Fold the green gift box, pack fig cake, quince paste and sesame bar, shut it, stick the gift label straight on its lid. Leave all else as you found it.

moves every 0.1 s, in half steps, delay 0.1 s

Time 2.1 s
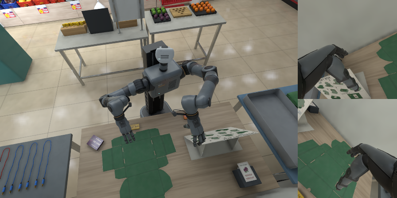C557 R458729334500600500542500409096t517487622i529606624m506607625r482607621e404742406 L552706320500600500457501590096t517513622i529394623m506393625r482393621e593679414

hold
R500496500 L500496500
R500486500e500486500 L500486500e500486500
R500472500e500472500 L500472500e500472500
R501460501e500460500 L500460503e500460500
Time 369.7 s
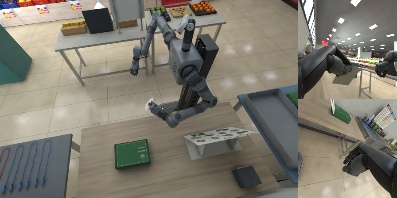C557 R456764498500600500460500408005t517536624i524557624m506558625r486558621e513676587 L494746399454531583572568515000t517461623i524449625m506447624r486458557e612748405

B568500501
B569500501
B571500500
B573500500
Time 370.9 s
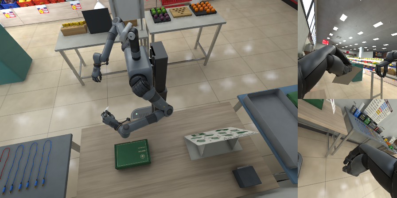C557 R367764480500600500460500408005t517536624i524557624m506558625r486558621e425676569 L406746380453531583572568515000t517461623i524449625m506447624r486458557e524748387

B551500500
B546500500
B540500500
B534500501
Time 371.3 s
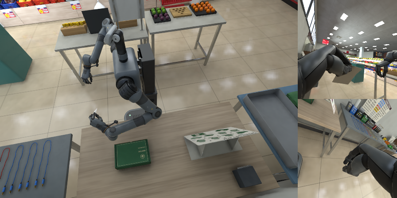C557 R346764475500600500460500408005t517536624i524557624m506558625r486558621e403676564 L385746376453531583572568515000t517461623i524449625m506447624r486458557e502748382

B527500501
B520500500
B514500500
B507500500
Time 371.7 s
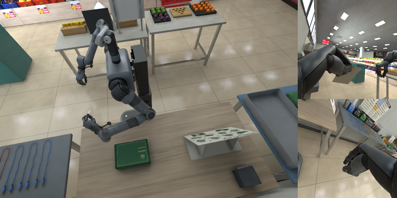C557 R335764473500600500461500408005t517536624i524557624m506558625r486558621e391676562 L374746373453531583572568515000t517461623i524449625m506447624r486458557e490748380

B502500502
B499500508
Lt503490497m500503499 B499500516
B500500525
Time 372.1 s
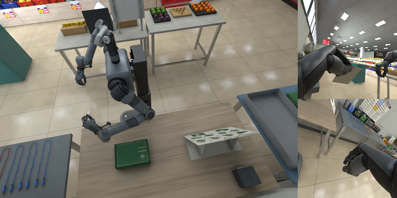C557 R335764471500600500462500408005t517536624i524557624m506558625r486558621e388676561 L375746373452531582571568516000t517461623i524449625m506447624r486458557e489748380

R497500497 B500500532
B500500539
L501500499 B500500545
B500500551
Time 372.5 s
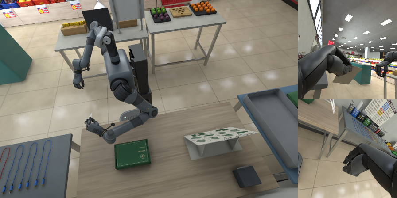C557 R332764460500600500471500404005t517536624i524557624m506558625r486558621e378676555 L382746365444531577570568523000t517461623i524449625m506447625r486458557e494748384

R501500499 B500500556
L501500499 B500500562
B500500567
B500500571
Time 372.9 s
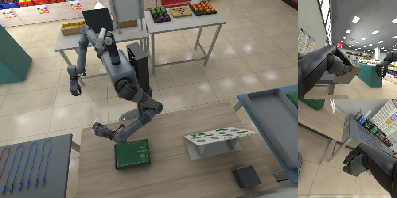C557 R332764439500600500489500401005t517536624i524557624m506558625r486558621e360676542 L398746355431531566564568535000t517461623i524449625m506447625r486458557e504748392

B500500575
B500500579
B500500581
R501500499 B500500583
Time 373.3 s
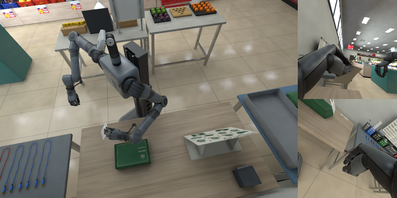C557 R336764413500600500511500401005t517536624i524557624m506558625r486558621e341676520 L419746346418531549555568549000t517461623i524449625m506447625r486458557e515748406

B500500585
B500500586
B500500585
B500500585
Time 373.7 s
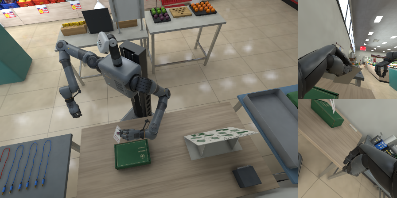C557 R348764386500600500536500407005t517536624i524557624m506558625r486558621e326676491 L445746342409531527541568561000t517461623i524449625m506447625r486458557e522748424

B500500583
B500500580
B500500577
B500500573
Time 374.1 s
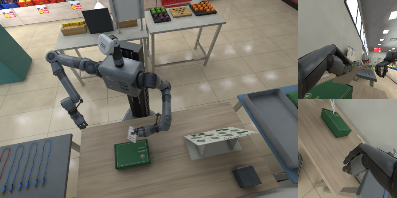C557 R366764363500600500558500418005t517536624i524557624m506558625r486558621e319676460 L471746344405531504525568569000t517461623i524449625m506447625r486458557e525748443

B500500569
B500500564
B500500559
B500500553
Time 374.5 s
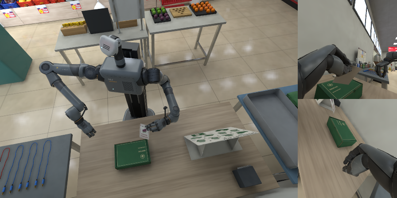C557 R384764348500600500573500432005t517536624i524557624m506558625r486558621e318676432 L491746351406531484510568573000t517461623i524449625m506447625r486458557e524748459

R499498501 B500500547
B500500540
B500500533
L499500499 B500500526
